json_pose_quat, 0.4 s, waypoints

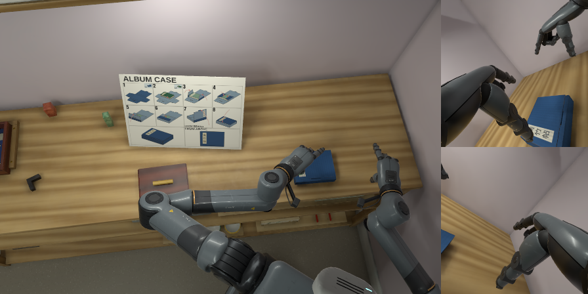R 622 -7 919, 50 21 -84, 77 35 54, 71, tips 17 -13 122, 29 105 124, 6 43 75, -13 40 67. L 507 192 923, 50 -11 -86, -84 19 -51, 70, tips 17 13 122, 29 -104 124, 6 -44 75, -13 -40 67. Base. Camera -55 186 2209, 32 20 -93, 53 -85 0
{"right": {"position": [0.622, -0.007, 0.919], "rotation": [0.159, 0.522, 0.805, 0.234], "gripper": 0.071, "thumb": [0.017, -0.013, 0.122], "index": [0.029, 0.105, 0.124], "middle": [0.006, 0.043, 0.075], "ring": [-0.013, 0.040, 0.067]}, "left": {"position": [0.507, 0.192, 0.923], "rotation": [0.168, -0.601, 0.754, -0.207], "gripper": 0.070, "thumb": [0.017, 0.013, 0.122], "index": [0.029, -0.104, 0.124], "middle": [0.006, -0.044, 0.075], "ring": [-0.013, -0.040, 0.067]}, "base": [0.000, 0.000, 0.000]}

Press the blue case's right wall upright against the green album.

{"done": true}
